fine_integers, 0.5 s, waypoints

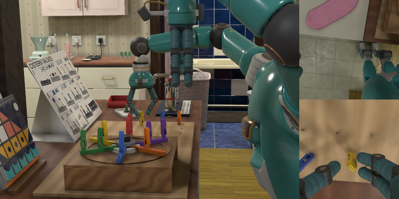R 480 -474 67, -1 0 -100, 100 7 -1, 23, tips 0 -21 145, 12 19 147, -12 20 147. L 344 296 324, 0 0 -100, 0 -100 0, 126, tips 0 75 145, 12 -74 147, -12 -74 147. Base. Camera 353 1223 466, 6 -98 -20, -100 -6 -2
48042,-47362,6699,-21377,-22870,122,2271,0,-2052,14536,1151,1858,14691,-1151,2001,14665,34446,29618,32435,31403,28,24,12610,0,7514,14545,1151,-7407,14654,-1152,-7407,14654,0,0,0

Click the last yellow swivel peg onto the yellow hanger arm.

48040,-47385,6112,-21447,-22829,81,415,0,-1102,14535,1152,749,14699,-1151,1074,14669,34449,29615,32429,31402,29,20,12610,0,7514,14545,1152,-7407,14654,-1151,-7407,14654,0,1,0
